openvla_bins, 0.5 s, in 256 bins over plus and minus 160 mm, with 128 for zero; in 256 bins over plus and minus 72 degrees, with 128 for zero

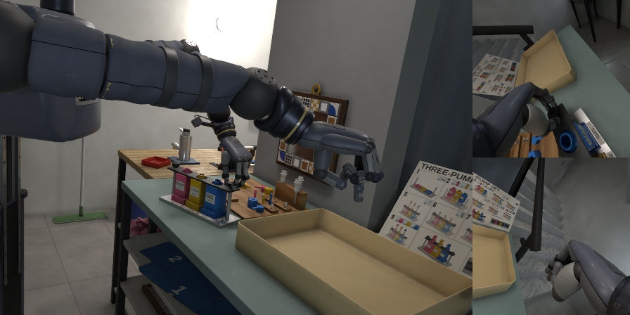R 184 57 580, 31 93 20, 95 -30 -12, 0, tips 21 44 80, 18 47 124, 6 44 75, -10 40 66, -22 39 60. L -14 76 1134, -12 97 22, -72 -24 65, 19, tips 16 -30 124, 24 -63 124, 6 -64 124, -10 -43 56, -22 -42 51. Base. Camera 456, 12 -97 -22

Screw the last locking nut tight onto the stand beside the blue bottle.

128 128 128 128 128 128 0 128 128 128 128 128 128 128 128 128 128 128 128 128 128 128 128 128 128 138 52 111 73 128 132 128 128 125 128 128 125 128 128 128 129 128 128 128 128 128 128
